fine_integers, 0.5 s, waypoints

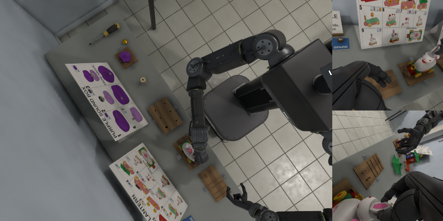R 503 24 922, 39 0 -92, -2 100 -1, 5, tips 12 26 104, 16 50 106, 5 38 53, -8 36 47, -19 35 42. L 436 245 926, -38 -70 -60, -90 14 41, 52, tips 12 -7 105, 20 -71 106, 5 -72 105, -8 -33 55, -18 -33 50. Base. Camera 559 -168 2058, -5 -7 -100, -82 57 1
50335,2380,92169,-347,27453,-17,511,1209,2610,10413,1627,5000,10611,538,3760,5288,-817,3647,4683,-1868,3488,4244,43639,24543,92593,16138,-15483,2933,5225,1224,-689,10467,1953,-7136,10553,547,-7211,10532,-816,-3342,5521,-1771,-3289,4988,0,0,0

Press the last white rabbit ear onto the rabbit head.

50358,2292,92452,-602,27405,25,0,1300,3956,10040,1551,3482,9990,534,3761,5230,-823,3657,4674,-1771,3412,4296,43594,24524,92625,16146,-15489,2928,5201,1224,-670,10468,1948,-7173,10548,498,-7287,10526,-824,-3418,5445,-1796,-3337,4982,-4,21,1
